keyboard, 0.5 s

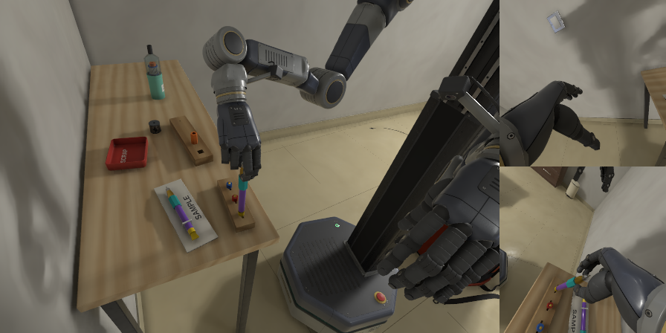R 14 366 409, 1 100 -3, 32 -3 -95, 24, tips 14 28 124, 24 67 126, 6 66 126, -10 41 66, -21 39 59. L 213 280 182, -35 94 -2, 61 24 75, 96, tips 15 12 123, 21 -106 124, 4 -106 125, -13 -107 122, -28 -104 102. Base. Camera 1323, 5 66 75, 100 -7 0

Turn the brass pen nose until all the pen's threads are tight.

R> a1 q43 x1
